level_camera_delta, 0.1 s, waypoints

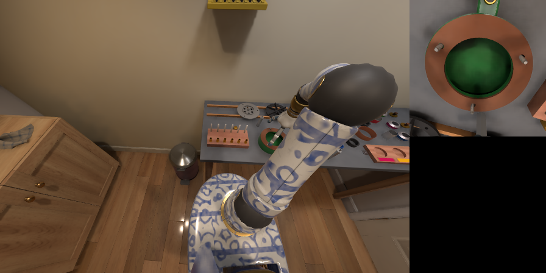R 380 573 407, 1 100 1, -98 1 22, 142, tips 0 -84 146, 73 42 145, -73 42 145. Base. Camera 672, 0 83 56, 100 0 0

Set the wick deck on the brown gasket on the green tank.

R500500500500499501500t500502501i498499501m502499501 B500500500
